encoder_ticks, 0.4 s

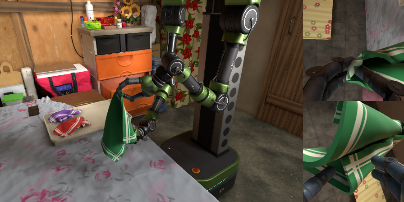R joints -30 6 57 21 23 -19, 604 45 654, 76 30 58, -53 -22 82, 56, tips 0 -37 145, 12 36 147, -12 36 146. L joints -4 7 129 16 -98 -19, 609 94 880, 85 -49 -18, -15 9 -98, 0, tips 0 8 143, 12 -5 146, -12 -4 146. Torso joints 399. Base. Camera 947 809 1192, -51 -75 -41, -82 57 0
1706,2115,2701,2292,2314,1832,56,0,-37,145,12,36,147,-12,36,146,2004,2125,3512,2235,932,1837,0,0,8,143,12,-5,146,-12,-4,146,399,0,0,2048

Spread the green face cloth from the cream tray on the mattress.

1711,2136,2689,2289,2302,1834,56,0,-37,145,12,36,147,-12,36,147,2004,2124,3513,2236,932,1837,0,0,-16,129,12,17,134,-12,17,134,399,0,0,2048
